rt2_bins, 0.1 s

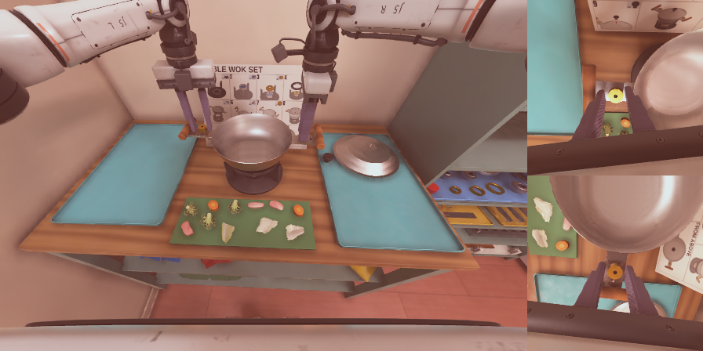R 565 -114 188, 0 0 -100, 100 -10 0, 35. L 596 184 188, -1 2 -100, 13 -99 -2, 34. Base. Head 0 50. Camera 147 0 494, 64 0 -77, 0 -100 0

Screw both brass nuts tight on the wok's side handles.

0 128 128 128 128 128 173 186 128 128 128 129 127 173 186 128 128 128 128 128
